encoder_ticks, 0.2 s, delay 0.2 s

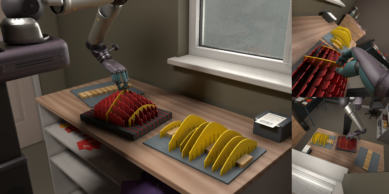R joints -2 87 48 82 87 -92 -14, 495 138 163, 2 -13 -99, 15 -98 13, 8, tips 15 35 125, 24 59 126, 6 58 124, -10 40 65, -22 39 59. Torso joints 930. Base. Camera -290 -931 632, 61 70 -37, 74 -67 -4
2021,3038,2591,2984,3043,1003,1886,8,15,35,125,24,59,126,6,58,124,-10,40,65,-22,39,59,930,0,0,2048

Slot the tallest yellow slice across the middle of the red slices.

2033,3018,2597,3003,3050,999,1882,10,15,35,125,23,58,125,7,62,127,-10,40,66,-21,39,59,930,0,0,2048
